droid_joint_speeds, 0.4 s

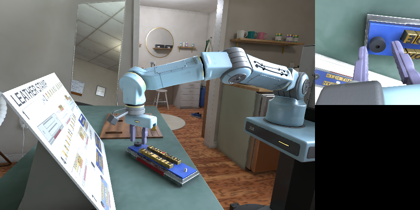R joints -22 77 -53 47 28 89 90, 757 64 51, 0 -1 -100, -75 67 0, 35. Torso joints 525. Base. Camera 842 710 312, -24 -95 -21, -97 24 4

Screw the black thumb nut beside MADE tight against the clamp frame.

[0.09, -0.06, 0.38, -0.13, -0.34, -0.08, -1.88, 0.51, -0.001, 0.000, 0.000, 0.000]
